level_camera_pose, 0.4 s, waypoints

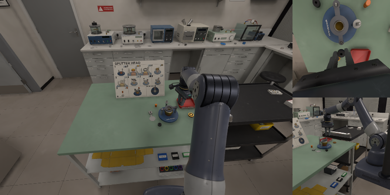R 234 534 574, 1 100 0, -38 1 93, 24. Base. Head 3 40. Camera 649, 0 65 76, 100 0 0
R558633394501600500462501593024 B500500500 E500500

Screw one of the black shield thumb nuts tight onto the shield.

R553635393500600500430500572015 E499500
